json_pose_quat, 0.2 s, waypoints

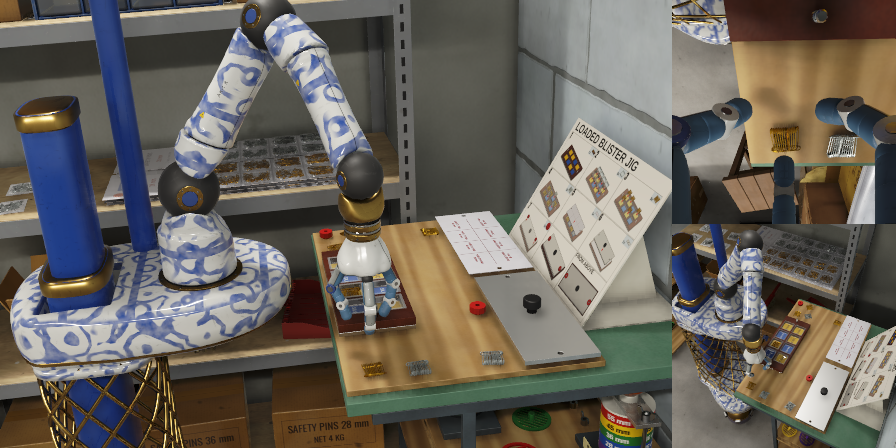R 345 -228 86, -1 1 -100, 85 -52 -1, 55, tips 0 -36 147, 31 18 146, -31 18 146. Base. Camera 195 -1430 766, 8 92 -39, 99 -12 -6
{"arm": {"position": [0.345, -0.228, 0.086], "rotation": [0.005, -0.873, -0.489, 0.002], "gripper": 0.055, "thumb": [0.000, -0.036, 0.147], "index": [0.031, 0.018, 0.146], "middle": [-0.031, 0.018, 0.146]}, "base": [0.000, 0.000, 0.000]}

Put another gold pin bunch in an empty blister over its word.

{"arm": {"position": [0.346, -0.275, 0.084], "rotation": [0.005, -0.855, -0.519, 0.002], "index": [0.032, 0.018, 0.146]}}
